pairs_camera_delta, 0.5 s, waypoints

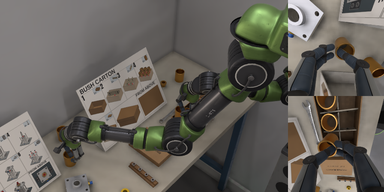R 179 66 1606, -10 69 72, 73 54 -42, 0, tips 0 -7 144, 12 4 146, -12 6 145. L -289 243 1480, -6 71 70, -77 -47 42, 5, tips 0 10 146, 12 -12 147, -12 -11 147. Base. Camera 1249, 2 -74 -68

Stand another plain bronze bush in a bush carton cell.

R: position x=-1 y=+35 z=+31 rotation rx=+0.1 ry=-0.1 rz=+0.1 grip=+1 thumb thumb_x=+0 thumb_y=+20 thumb_z=-11 index index_x=+0 index_y=-16 index_z=-8 middle middle_x=+0 middle_y=-16 middle_z=-8 | L: position x=+0 y=+1 z=+1 rotation rx=+0.0 ry=-0.1 rz=+0.1 grip=-4 thumb thumb_x=+0 thumb_y=-16 thumb_z=-7 index index_x=+0 index_y=+12 index_z=-4 middle middle_x=+0 middle_y=+12 middle_z=-4 | base forward=+0 left=+0 turn_left=+0.0
